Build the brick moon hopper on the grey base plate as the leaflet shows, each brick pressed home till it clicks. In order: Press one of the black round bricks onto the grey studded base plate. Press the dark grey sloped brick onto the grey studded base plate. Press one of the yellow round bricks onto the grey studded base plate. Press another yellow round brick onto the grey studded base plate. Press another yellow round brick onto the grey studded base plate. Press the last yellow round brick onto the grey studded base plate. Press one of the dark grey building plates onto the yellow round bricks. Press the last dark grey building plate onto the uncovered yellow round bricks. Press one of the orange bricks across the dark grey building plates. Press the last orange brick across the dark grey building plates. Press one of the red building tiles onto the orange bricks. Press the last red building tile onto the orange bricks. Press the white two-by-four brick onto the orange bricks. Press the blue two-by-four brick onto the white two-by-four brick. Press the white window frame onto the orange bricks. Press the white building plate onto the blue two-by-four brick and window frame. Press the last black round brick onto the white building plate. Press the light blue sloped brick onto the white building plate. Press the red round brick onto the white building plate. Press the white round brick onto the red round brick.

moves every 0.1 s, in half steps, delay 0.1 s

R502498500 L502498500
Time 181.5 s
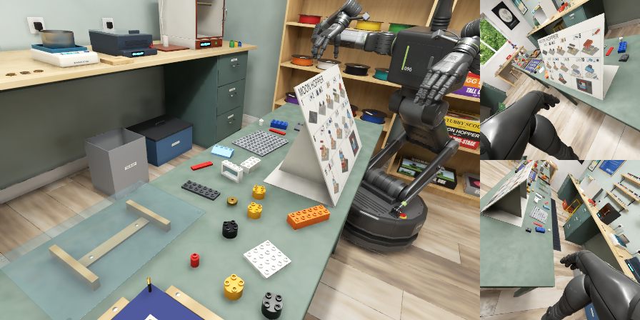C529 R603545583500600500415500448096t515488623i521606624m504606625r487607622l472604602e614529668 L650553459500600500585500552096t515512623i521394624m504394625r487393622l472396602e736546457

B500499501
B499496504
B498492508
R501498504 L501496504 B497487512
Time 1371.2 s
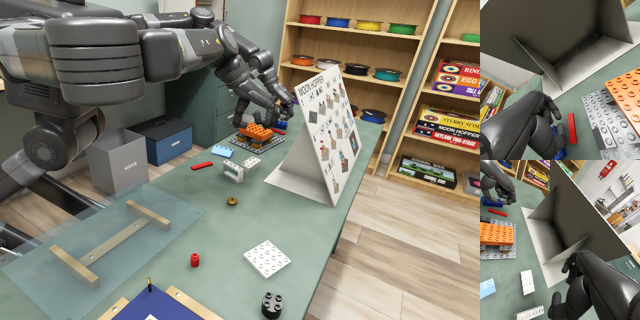C529 R515570413501600499598500518024t517519606i516574608m506543574r490540566l478539559e457520333 L544592494500600500408500539004t517467606i518439608m506457572r490459564l478460557e461519548

L500500490500434500500t500503500i499496500m500500502r500500501l500500501e523486466
L502500490500430500500
L502500488500428500500
L504500489500428500500
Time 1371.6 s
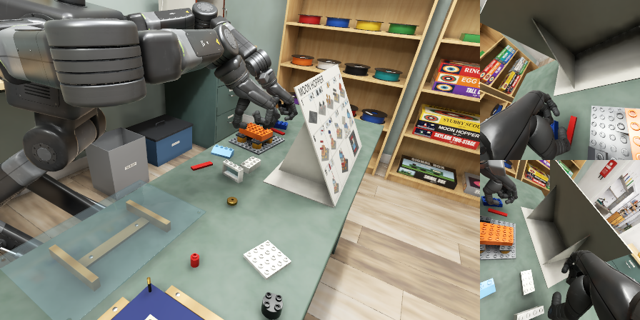C529 R515570413501600499598500518024t517519606i516574608m506543574r490540566l478539559e458520333 L545592492500600500400500495012t517472607i517433608m506457574r490459565l478460559e464515543

L502502488500430500500e534506441
L502500490500430500500l501501501e535508436
L502500490502432500500e531510435
L502502492502446500500e525512444
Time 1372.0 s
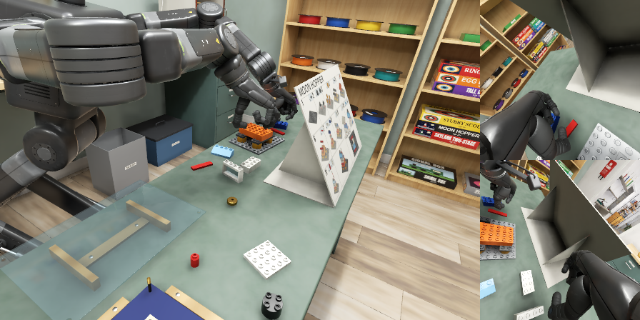C529 R515570413501600499598499518024t517519606i516574608m506543574r490540566l478539559e458520333 L546592491500600500414500449012t517472607i517433608m506457574r490459566l478461559e470515532

L499502494500462500500
L498504498500478500500
L498508498500490500500
L498508498
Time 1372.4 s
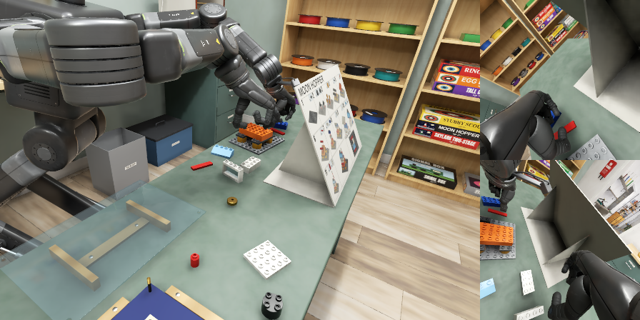C529 R515570413501600499598500518024t517519606i516574608m506543574r490540566l478539559e458520333 L547593490500600500429500430012t517472607i517433608m506457574r490460566l479461560e474515524

L496506497
hold
hold
hold
hold
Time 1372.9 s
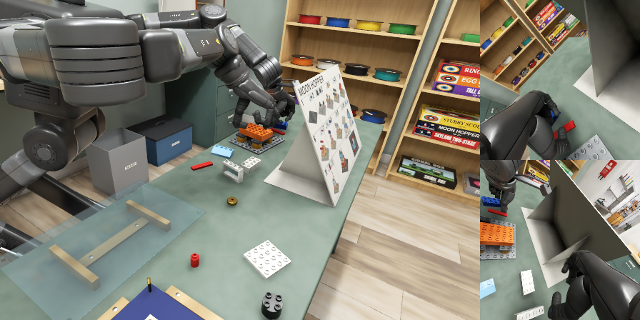C529 R515570413501600499598500518024t517519606i516574608m506543574r490540566l478539559e458520333 L547594490500600500429500429012t517472607i517433608m506457574r490460566l479461560e474516523

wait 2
L498510498
L498520498
L498532498
L498536500
L496538499
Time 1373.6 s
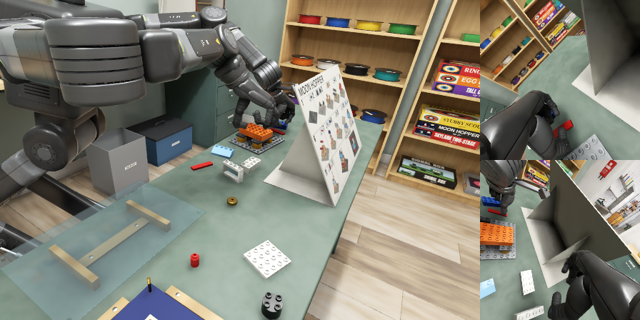C529 R515570413501600499598500518024t517519606i516574608m506543574r490540566l478539559e458520333 L547597490500600500429500429012t517472607i517433608m506457574r490460566l479461560e475518523

L496534499t500497500i500502500
L498526498t500495500i501505500
L496518497
L496508497i501505500
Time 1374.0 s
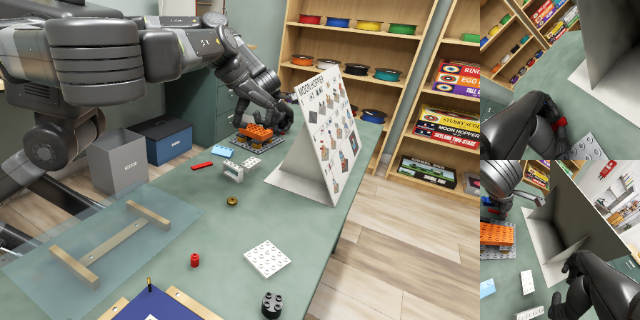C529 R515570413501600499598500518024t517519606i516574608m506543574r490540566l478539559e458520333 L547604490500600500429500429009t517470607i517435608m506457574r490460566l479461560e476523522

Li500505500
Lt500499500i500505500
Lt500498500i500505500
Lt500500499i500501499
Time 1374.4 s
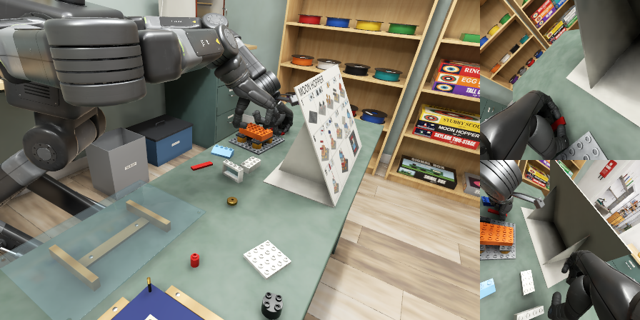C529 R515570413501600499598499518024t517519606i516574608m506543574r490540566l478539559e458520333 L547605490500600500429500429004t517467607i518441609m506457574r490460566l479461560e476523522

Lt501498498i501504497m500500497r500500497l500500498
Ll501500497
Lt500496498i501505498m500500497r500500497
Lm500500497r500500497l501499497
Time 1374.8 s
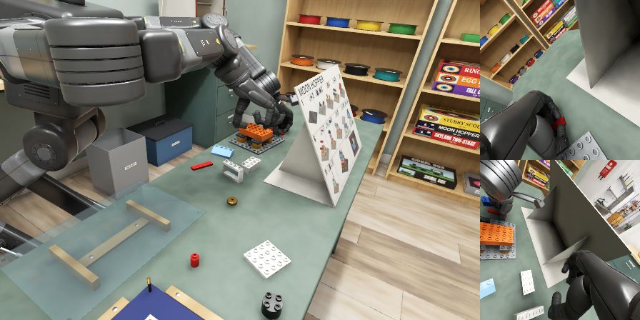C529 R515570413501600499598500518024t517519606i516574608m506543574r490540566l478539559e458520333 L547605490500600500429500429003t518467606i518441608m506457571r490460563l479461557e476523522

L498500498m500500497
L502500498m500500497r500500497l500500498
L507500495m500500497r500499497l500500498
L514500493
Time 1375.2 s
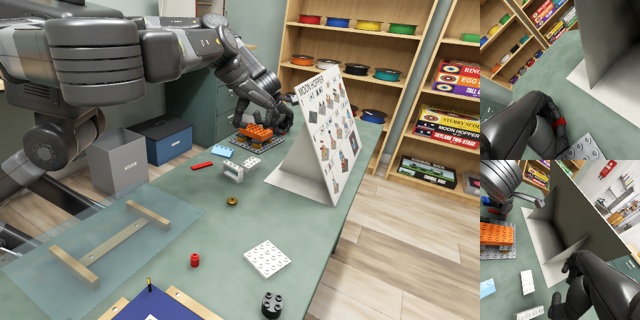C529 R515570413501600499598500518024t517519606i516574608m506543574r490540566l478539559e458520333 L548605490500600500429500429003t518467606i518441608m506457568r490460560l479460555e476523521

L518500489m500499498l500499498
L522500490
L520500492m500499498r500499499l500499499
L516500493e507512475
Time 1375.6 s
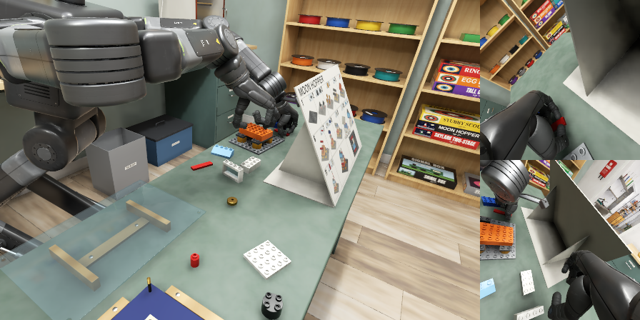C529 R515570413501600499598500518024t517519606i516574608m506543574r490540566l478539559e458520333 L552605488500600500429500429004t518467606i518441609m506456565r490459558l478460552e477525518

L511500494
L505502495
L500502498t500498499i500503499
Lt501500500i500501500
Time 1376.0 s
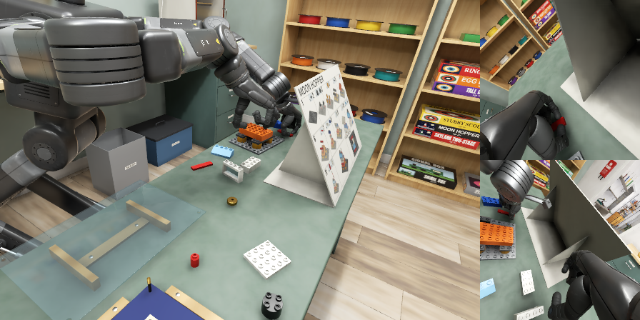C529 R515570413501600499598499518024t517519606i516574608m506543574r490540566l478539559e458520333 L555605487500600500429500429004t518467606i518441608m506455564r490458558l478459552e478525515

Lt500501500i500499500
Lt500502500i500498500
L496502497t500503501i500497500
Lt500504500i500497500
Lt499506500i499493500m500501504r500501502l500501502
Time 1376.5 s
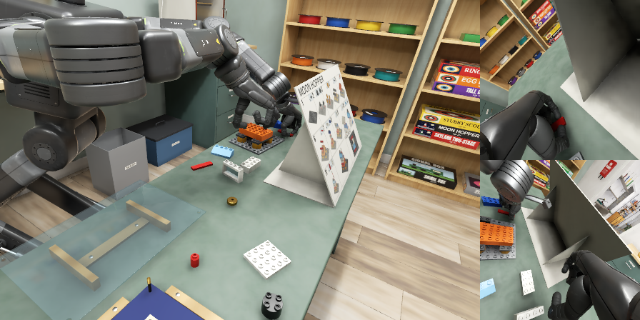C529 R515570413501600499598500518024t517519606i516574608m506543574r490540566l478539559e458520333 L555605487500600500429500429007t518469607i518439609m506455564r490458558l478459552e478526515

Lt499503499i499494499m500500506r500503503l500501504
Lm500500506r500501506l500501503
Lm500500506
Ll501500502
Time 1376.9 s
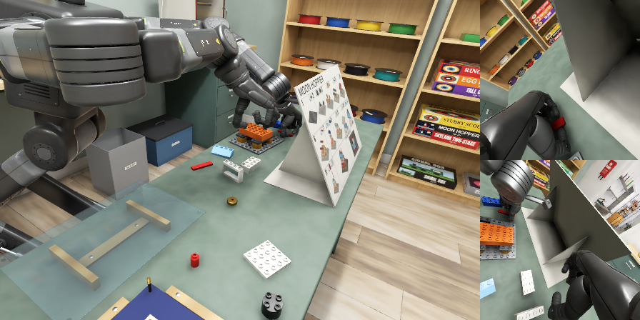C529 R515570413501600499598500518024t517519606i516574608m506543574r490540566l478539559e458520333 L555605487500600500429500429014t517474606i517432608m506456570r490460561l478460555e478526515

Lr500500502
L496498499m500500501r500500502
L496494499m500500501l500500502
L496486501r500500501
